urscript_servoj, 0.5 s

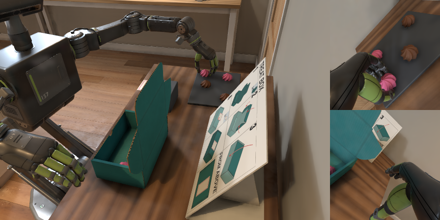R joints 87 74 -53 107 87 -76 16, 483 -332 186, 20 7 -98, 93 30 21, 96, tips 15 -12 123, 21 106 124, 4 106 125, -13 107 122, -28 104 102. L joints 92 73 -85 84 85 -59 9, 546 465 29, 1 -1 -100, -100 4 -1, 39, tips 15 -18 125, 21 -72 126, 4 -72 126, -12 -71 121, -28 -77 110. Torso joints 226. Base. Camera 874 -539 636, -38 69 -62, 89 45 -5
servoj([1.5241, 1.2903, -0.9216, 1.8742, 1.5127, -1.3231, 0.2757]) # right
rq_move(0) # right
set_thumb([0.015, -0.012, 0.123]) # right
set_index([0.021, 0.106, 0.124]) # right
set_middle([0.004, 0.106, 0.125]) # right
set_ring([-0.013, 0.107, 0.122]) # right
set_little([-0.028, 0.104, 0.102]) # right
servoj([1.5998, 1.2811, -1.4815, 1.4590, 1.4776, -1.0366, 0.1557]) # left
rq_move(151) # left
set_thumb([0.015, -0.018, 0.125]) # left
set_index([0.021, -0.072, 0.126]) # left
set_middle([0.004, -0.072, 0.126]) # left
set_ring([-0.012, -0.071, 0.121]) # left
set_little([-0.028, -0.077, 0.110]) # left
set_torso([0.226])
set_base([0.000, 0.000, 0.0000])

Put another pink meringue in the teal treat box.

servoj([1.6342, 1.2720, -1.4577, 1.4514, 1.4814, -1.0942, 0.1526]) # left
rq_move(192) # left
set_thumb([0.016, -0.023, 0.124]) # left
set_index([0.021, -0.070, 0.125]) # left
set_middle([0.004, -0.071, 0.125]) # left
set_ring([-0.012, -0.066, 0.121]) # left
set_little([-0.027, -0.067, 0.110]) # left
set_base([0.000, 0.000, -0.0001])
